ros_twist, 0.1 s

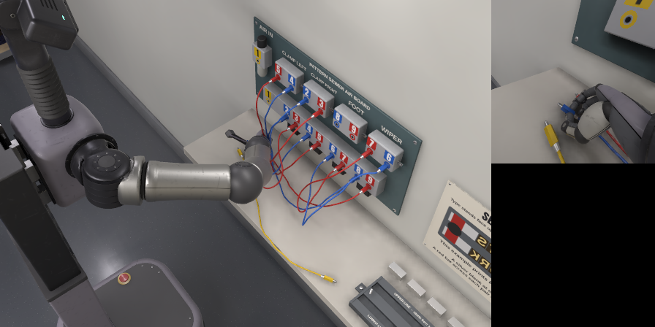R 541 -16 4, -13 51 -85, 97 25 0, 0, tips 14 29 90, 16 48 91, 5 36 59, -9 34 52. Base. Camera -102 -914 1269, 36 52 -77, 80 -60 -4

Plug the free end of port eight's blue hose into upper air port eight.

twist: {linear: {x: -0.045, y: -0.005, z: 0.062}, angular: {x: 0.00, y: 0.00, z: 0.00}}
gripper: {position: 0.000}
thumb: {thumb_x: 0.000, thumb_y: 0.000, thumb_z: 0.000}
index: {index_x: 0.000, index_y: 0.000, index_z: 0.000}
middle: {middle_x: 0.000, middle_y: 0.000, middle_z: 0.000}
ring: {ring_x: 0.000, ring_y: 0.000, ring_z: 0.000}
cmd_vel: {linear: {x: 0.000, y: 0.000}, angular: {z: 0.00}}
